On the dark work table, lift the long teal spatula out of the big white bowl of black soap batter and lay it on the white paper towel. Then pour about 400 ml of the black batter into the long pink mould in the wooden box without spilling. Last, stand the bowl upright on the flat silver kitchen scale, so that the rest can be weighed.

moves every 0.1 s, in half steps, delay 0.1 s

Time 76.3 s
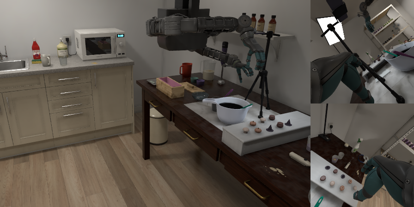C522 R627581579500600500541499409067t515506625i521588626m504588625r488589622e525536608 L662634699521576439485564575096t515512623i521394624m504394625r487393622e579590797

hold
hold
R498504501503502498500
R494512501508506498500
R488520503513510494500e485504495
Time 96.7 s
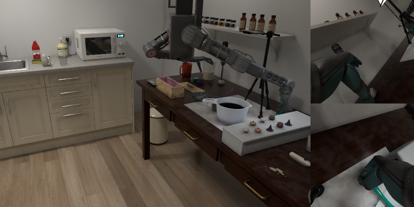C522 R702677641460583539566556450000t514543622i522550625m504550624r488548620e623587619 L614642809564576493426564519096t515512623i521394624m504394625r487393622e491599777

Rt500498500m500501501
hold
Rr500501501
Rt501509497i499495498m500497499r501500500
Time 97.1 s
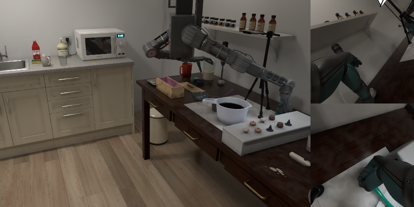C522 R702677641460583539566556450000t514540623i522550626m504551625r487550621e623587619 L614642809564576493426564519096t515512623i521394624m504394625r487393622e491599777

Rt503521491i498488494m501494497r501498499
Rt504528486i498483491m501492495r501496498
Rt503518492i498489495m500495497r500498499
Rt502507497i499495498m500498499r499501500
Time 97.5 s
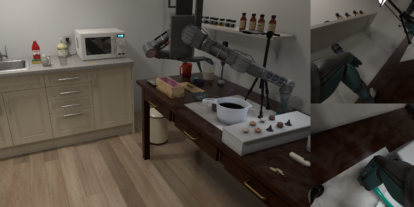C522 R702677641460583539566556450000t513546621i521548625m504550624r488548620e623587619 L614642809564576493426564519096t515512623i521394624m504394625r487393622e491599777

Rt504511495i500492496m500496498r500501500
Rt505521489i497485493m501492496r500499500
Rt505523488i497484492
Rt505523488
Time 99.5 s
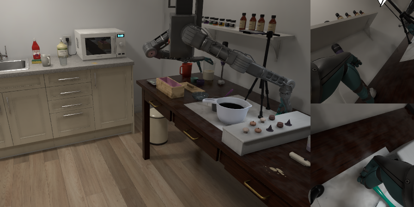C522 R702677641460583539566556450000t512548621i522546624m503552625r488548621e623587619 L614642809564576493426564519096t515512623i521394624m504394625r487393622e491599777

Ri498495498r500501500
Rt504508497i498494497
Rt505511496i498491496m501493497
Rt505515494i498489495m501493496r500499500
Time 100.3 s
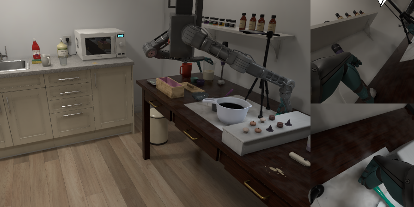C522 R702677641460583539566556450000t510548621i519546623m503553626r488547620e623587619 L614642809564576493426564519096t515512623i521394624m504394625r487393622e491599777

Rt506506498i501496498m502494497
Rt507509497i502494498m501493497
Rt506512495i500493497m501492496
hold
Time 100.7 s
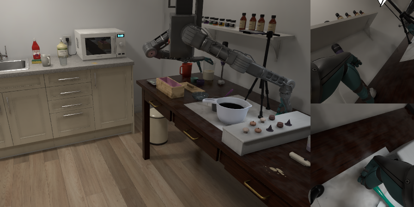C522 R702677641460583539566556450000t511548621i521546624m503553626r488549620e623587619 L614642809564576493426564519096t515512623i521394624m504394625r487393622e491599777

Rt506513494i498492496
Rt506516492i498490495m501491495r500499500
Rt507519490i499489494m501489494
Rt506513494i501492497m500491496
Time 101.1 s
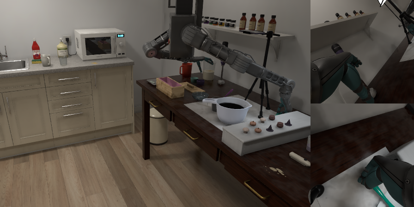C522 R702677641460583539566556450000t511549621i520545623m504553627r488548621e623587619 L614642809564576493426564519096t515512623i521394624m504394625r487393622e491599777

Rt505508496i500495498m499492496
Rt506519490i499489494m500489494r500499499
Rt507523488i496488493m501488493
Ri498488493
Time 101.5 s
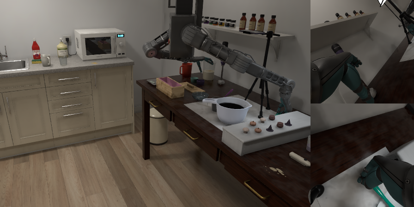C522 R702677641460583539566556450000t511549620i520544623m503553626r488548620e623587619 L614642809564576493426564519096t515512623i521394624m504394625r487393622e491599777

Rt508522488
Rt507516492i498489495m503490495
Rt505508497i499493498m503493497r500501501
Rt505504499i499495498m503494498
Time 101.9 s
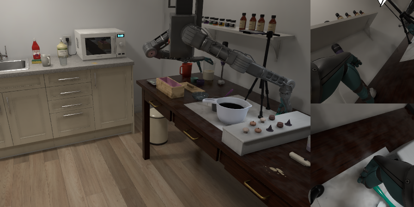C522 R702677641460583539566556450000t512550620i521544623m502552626r488548620e623587619 L614642809564576493426564519096t515512623i521394624m504394625r487393622e491599777

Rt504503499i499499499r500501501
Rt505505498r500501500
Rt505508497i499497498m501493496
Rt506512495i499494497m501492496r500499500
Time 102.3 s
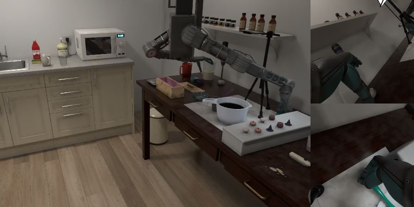C522 R702677641460583539566556450000t511548621i521544624m503552627r488549621e623587619 L614642809564576493426564519096t515512623i521394624m504394625r487393622e491599777

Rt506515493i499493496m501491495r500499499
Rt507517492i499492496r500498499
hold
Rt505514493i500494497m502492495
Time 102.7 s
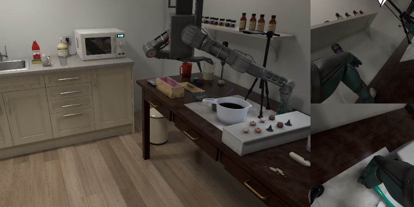C522 R702677641460583539566556450000t511549621i520544623m502552627r488548620e623587619 L614642809564576493426564519096t515512623i521394624m504394625r487393622e491599777

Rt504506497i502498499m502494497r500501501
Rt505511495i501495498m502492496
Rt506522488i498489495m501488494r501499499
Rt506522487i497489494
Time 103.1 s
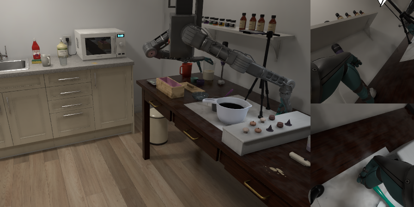C522 R702677641460583539566556450000t513549621i523543623m504553626r488549621e623587619 L614642809564576493426564519096t515512623i521394624m504394625r487393622e491599777

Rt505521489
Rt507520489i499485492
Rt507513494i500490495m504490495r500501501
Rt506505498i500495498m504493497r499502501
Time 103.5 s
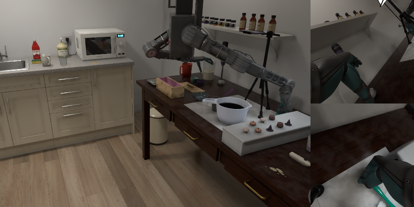C522 R702677641460583539566556450000t511550620i520543623m501552626r488547619e623587619 L614642809564576493426564519096t515512623i521394624m504394625r487393622e491599777

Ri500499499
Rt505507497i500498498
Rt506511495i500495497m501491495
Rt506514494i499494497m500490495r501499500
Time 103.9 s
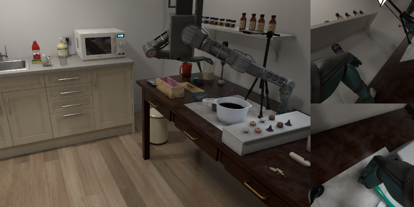C522 R702677641460583539566556450000t511549621i520543622m504554627r487549620e623587619 L614642809564576493426564519096t515512623i521394624m504394625r487393622e491599777

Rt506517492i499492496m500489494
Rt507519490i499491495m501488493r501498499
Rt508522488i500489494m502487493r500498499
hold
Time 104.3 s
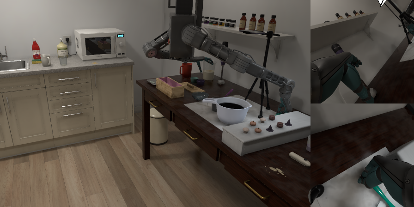C522 R702677641460583539566556450000t511550620i520542622m503554627r488548620e623587619 L614642809564576493426564519096t515512623i521394624m504394625r487393622e491599777

R501498502t507519490i499492496m501489494r500501500
R498492504t505498500i501511503m501504499r499514503
R496488505497500499500t503467505i502535505m500526501r497529504
R496488500t502452505i502543504m500536500r500539501
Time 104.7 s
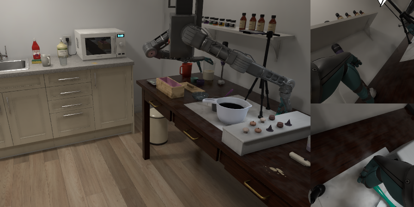C522 R702676642460583539566555449000t512551620i521546623m502556626r488556622e623586619 L614642809564576493426564519096t515512623i521394624m504394625r487393622e491599777

R498492501498500497500t502454504i502538502m502526499
R498494501498500497500t501476499i498520498m501514498
R497498499496500498500i498513498m502513499r500509499
R499498498496500498500i498511499m501511499r500507499
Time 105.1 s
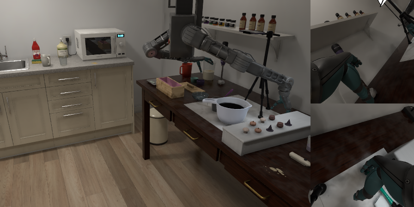C522 R702674642462585537567553448068t514503625i522586626m504586625r488589622e622585616 L614642809564576493426564519096t515512623i521394624m504394625r487393622e491599777

R499498498496500498500t501499500i499510499m501510499r500505499
R499500498498500497500r500502500
R500500500498500497500i499505499m500505500r500499500
R500498500496500498500m500503500r500498500
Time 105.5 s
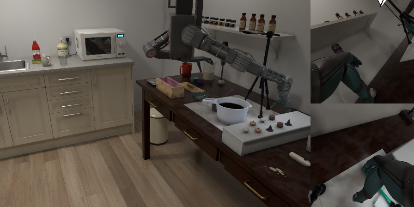C522 R702673642464586535568550447078t515502624i520595625m505595624r488595621e621584615 L614642809564576493426564519096t515512623i521394624m504394625r487393622e491599777

R502498499495500496500i500501499m500502500r500498500
R500498500497500495500i501497500m500499500
R499498498497500495500i501495501m500496501
R500498500496500498500m499495501
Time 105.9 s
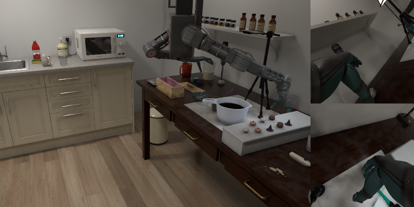C522 R702673641467588533570546446079t515502624i521595624m505597624r488593621e621583613 L614642809564576493426564519096t515512623i521394624m504394625r487393622e491599777

R501498502496500498500
R501498502495500496500
R498498501495500496500m500499500
R498498501498500497500
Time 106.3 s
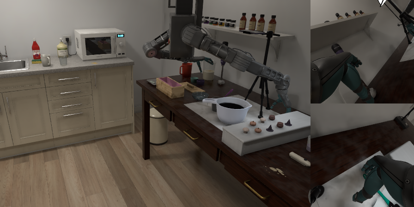C522 R702673641469590530571543444075t515502624i521592625m504592625r488593621e620583613 L614642809564576493426564519096t515512623i521394624m504394625r487393622e491599777

R500498500498500497500
R500498500498500497500e500490496
R498498501496500498500
R498500501496500498500
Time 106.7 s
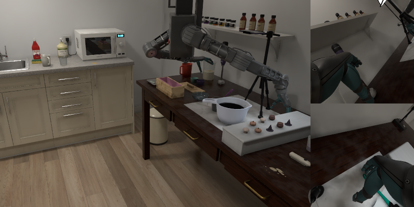C522 R702672641471592528572540443075t515502624i521592625m504592625r488593621e620582611 L614642809564576493426564519096t515512623i521394624m504394625r487393622e491599777

R498502501498500497500
hold
R502500499499500498500
hold
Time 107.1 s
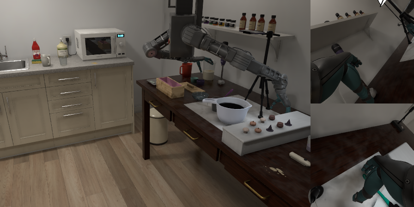C522 R702672641473592527573538443075t515502624i521592625m504592625r488593621e620581611 L614642809564576493426564519096t515512623i521394624m504394625r487393622e491599777

hold
hold
hold
hold
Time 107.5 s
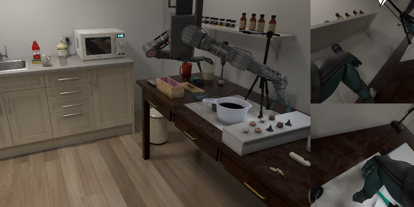C522 R702672641473593527573537443075t515502624i521592625m504592625r488593621e620581611 L614642809564576493426564519096t515512623i521394624m504394625r487393622e491599777

hold
hold
hold
R500490500
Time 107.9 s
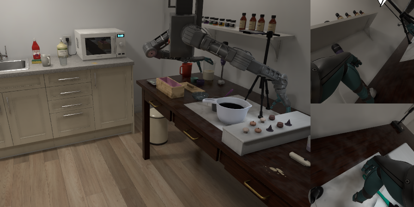C522 R702672641473593527573537443075t515502624i521592625m504592625r488593621e620581611 L614642809564576493426564519096t515512623i521394624m504394625r487393622e491599777

R499474498
R501450495501500502500
R500428493502500503500
R499408491507500507500
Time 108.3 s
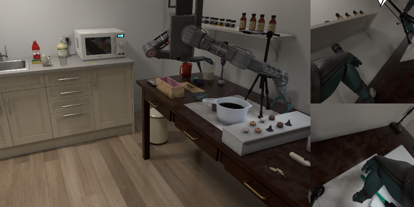C522 R702665641473592527573538443075t515502624i521592625m504592625r488593621e619579609 L614642809564576493426564519096t515512623i521394624m504394625r487393622e491599777

R495400489509500511500
R490398480509498511500e487454471
R483406473507496507500
R466424453502494499500
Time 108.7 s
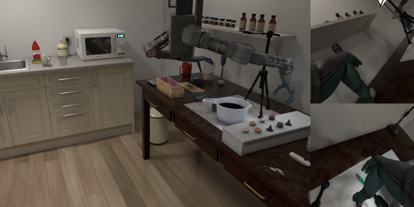C522 R700645638467589532570546446075t515502624i521592625m504592625r488593621e617571603 L614642809564576493426564519096t515512623i521394624m504394625r487393622e491599777

R452446436495490491500
R439460423490488487500
R437466419488486484500
R435470416487486482500
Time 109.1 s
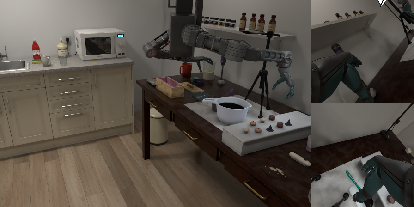C522 R690633624471592526577538449075t515502624i521592625m504592625r488593621e605565591 L614642809564576492426564519096t515512623i521394624m504394625r487393622e491599777

R434476414487486482500
R432486412488486484500
R432496412490486483500
R432502412490486483500
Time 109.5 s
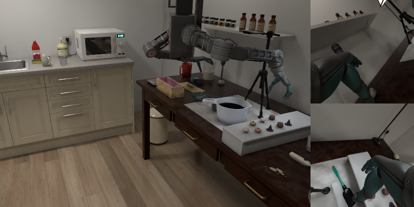C522 R677629606481597514586523455075t515502624i521592625m504592625r488593621e583561579 L614642809564576492426564519096t515512623i521394624m504394625r487393622e491599777

R431508411487486482500
R433508410487486482500
R433508410487486482500
R433508410487486482500e402480501
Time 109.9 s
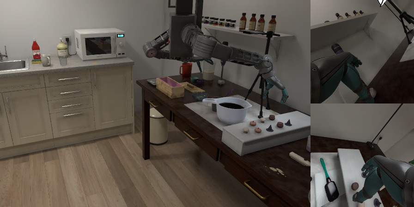C522 R663631587493600504592508463075t515502624i521592625m504592625r488593621e561557574 L614642809564576493426564519096t515512623i521394624m504394625r487393622e491599777

R430510409488486484500e404484507
R433508410490488483500
R433508410489488481500
R432512408487486482500
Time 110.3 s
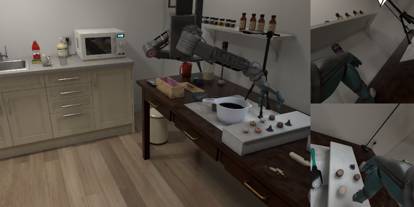C522 R649632568506600495596493472075t515502624i521592625m504592625r488593621e541553576 L614642809564576493426564519096t515512623i521394624m504394625r487393622e491599777

R435510413488488484500
R453506435491492489500
R472502461495494491500
R484502477497496495500
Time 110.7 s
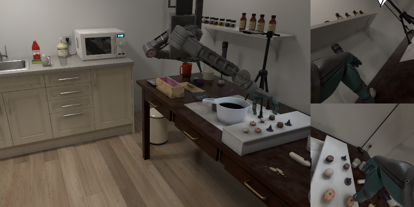C522 R638634553516598489596482481075t515502624i521592625m504592625r488593621e531547579 L614642809564576493426564519096t515512623i521394624m504394625r487393622e491599777

R484502477497498495500e501486502
R483504480497496495500e505480501
R482502474495498496500e505482501
R481500469493500497500e480516505
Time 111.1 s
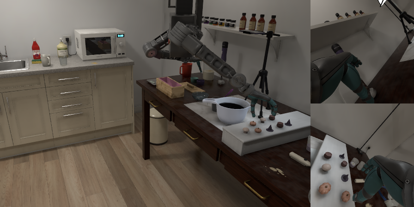C522 R634635548520597487596478484075t515502624i521592625m504592625r488593621e531543580 L614642809564576493426564519096t515512623i521394624m504394625r487393622e491599777

R482500471495498496500e459550509
R478502471497494495500e452570513
R474502465496492493500e450574519 Le497504502
R472502461493494493500
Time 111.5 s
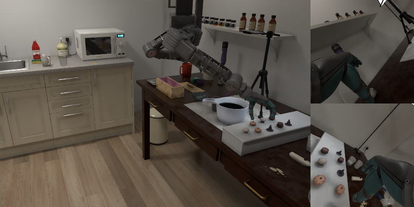C522 R630635542524596485596474487075t515502624i521592625m504592625r488593621e525550581 L614642809564576493426564519096t515512623i521394624m504394625r487393622e491600777

R473504463493494493500
R466504455493494493500e471566522
R450504434491490489500e474582530
R445506426490490487500e484590531
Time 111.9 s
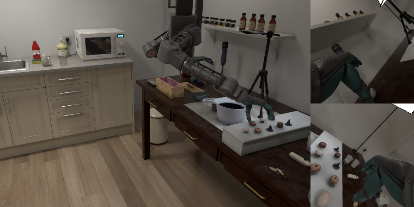C522 R624635533530594482594468493075t515502624i521592625m504592625r488593621e517565586 L614642809564576493426564519096t515512623i521394624m504394625r487393622e491599777

R456508443491492489500e493582527
R475502466493494493500e500550516
R490500483
hold
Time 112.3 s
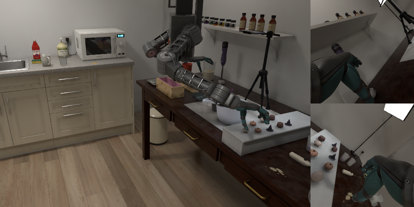C522 R616637523539590480592461500075t515502624i521592625m504592625r488593621e515581591 L614642809564576493426564519096t515512623i521394624m504394625r487393622e491599777

hold
hold
hold
B497498504
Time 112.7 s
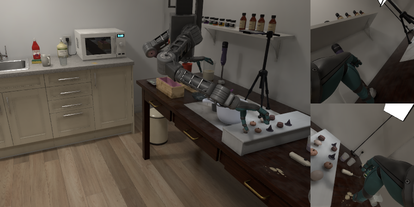C522 R616637522538590479592461500075t515502624i521592625m504592625r488593621e515581591 L614642809564576493426564519096t515512623i521394624m504394625r487393622e491599777

B492496510
B487494516
B482492522
B477490527
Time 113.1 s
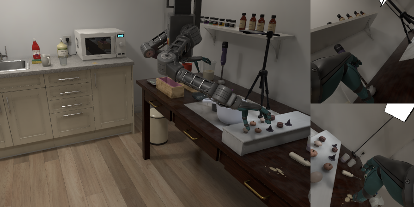C522 R619637523539590480592461503075t515502624i521592625m504592625r488593621e515581589 L608642809564576495425564517096t515512623i521394624m504394625r487393622e487599774

B472488533
R497500499 B467486538
B462485543
B457485547
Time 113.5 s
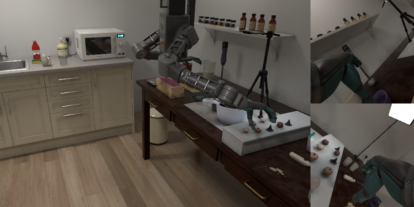C522 R626637526541590484591461512075t515502624i521592625m504592625r488593621e516581582 L586642810565576501424564509096t515512623i521394624m504394625r487393622e471599763

B451486552
B446486556
B442486560
B437488562
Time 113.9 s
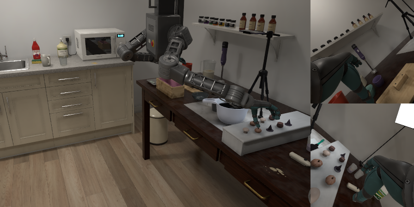C522 R633637534542590491588461526075t515502624i521592625m504592625r488593621e517581572 L550642808564576511423564497096t515512623i521394624m504394625r487393622e445599745

B433491565
B429493567
B427497569
B425501570
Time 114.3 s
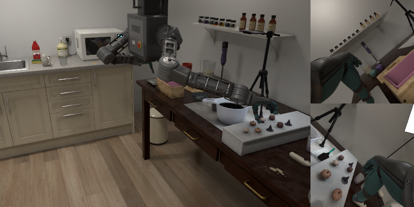C522 R637637547543590499582461542075t515502624i521592625m504592625r488593621e516581563 L503642801561576523425564483096t515512623i521394624m504394625r487393622e413599719

B424504571
B423508571
B425512571
B427516570
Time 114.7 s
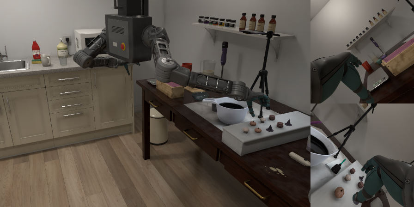C522 R634637568543590508571461558075t515502624i521592625m504592625r488593621e513581557 L451642789555576535431564468096t515512623i521394624m504394625r487393622e380599690

B430519569
B433522567
B437524565
B441525562
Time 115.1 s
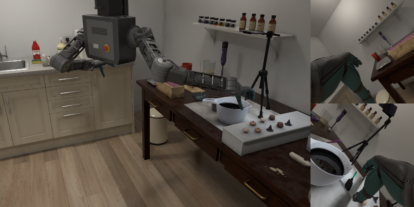C522 R624637593540590516558461571075t515502624i521592625m504592625r488593621e508581558 L401642773547576545438564455096t515512623i521394624m504394625r487393622e351599661

B446526558
B452527555
B458526551
B463525547
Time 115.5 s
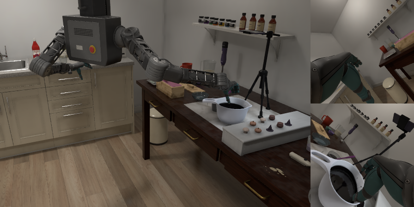C522 R611637616537590523546461580075t515502624i521592625m504592625r488593621e502581561 L361642756538576552447564445096t515512623i521394624m504394625r487393622e330599636

B467523542
B472521537
B477519531
B482516526
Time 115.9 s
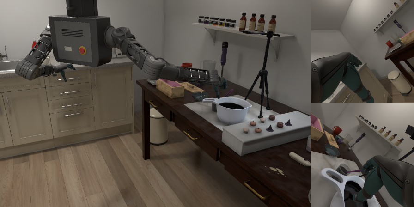C522 R599637633534590527536461585075t515502624i521592625m504592625r488593621e498581567 L335642743532576556454564439096t515512623i521394624m504394625r487393622e318599619

B487512521
B491509515
B494505508
hold
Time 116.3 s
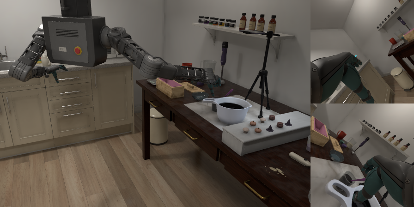C522 R593637642533590529531461587075t515502624i521592625m504592625r488593621e495581570 L323642737529576558457564437096t515512623i521394624m504394625r487393622e312599611

hold
hold
hold
hold
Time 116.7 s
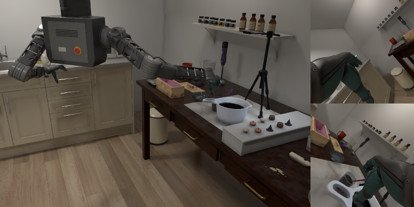C522 R593637642533590529531461587075t515502624i521592625m504592625r488593621e495581570 L323642737529576558457564437096t515512623i521394624m504394625r487393622e312599610

hold
hold
Rt509505501i501505499m500501500
Rt537525498i502521494m500511500r499506500
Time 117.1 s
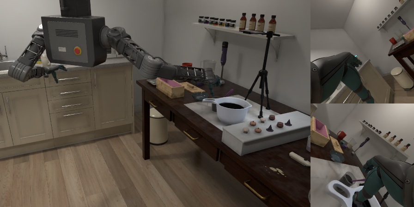C522 R593637642533590529531461587075t515502624i521592625m504592625r488593621e495581570 L323642737529576558457564437096t515512623i521394624m504394625r487393622e312599610

Rt555551484i503535486m500530498r498519498
Rt546572465i504538479m500549485r497533491
Rt508577454i504528481m501543481r496537483
Rt484555465i503515487r497527485
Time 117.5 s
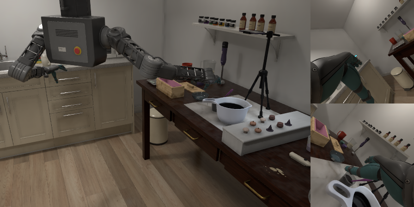C522 R593637642533590529531461587055t577562601i525631609m504633618r485619616e495581570 L323642737529576558457564437096t515512623i521394624m504394625r487393622e312599610

Rt485525483i501508492m501510492r498514490
Rt490508496i500499500m500502498
Rt498501500i498479512m500487508r501495503
Rt502497502i497455513m500462514r502475511
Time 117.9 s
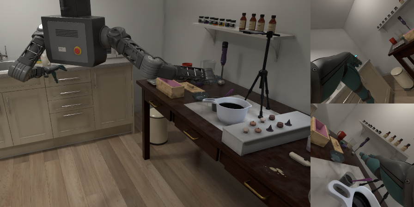C522 R593637642533590529531461587027t560602575i526639601m505648607r483639604e495581570 L323642737529576558457564437096t515512623i521394624m504394625r487393622e312599610

Rt502497503i497452504m500449508r503454508
Rt502497502i498464495m500453496r503451499
Rt504497501m500474493r502466491
Rt503497502i500492496
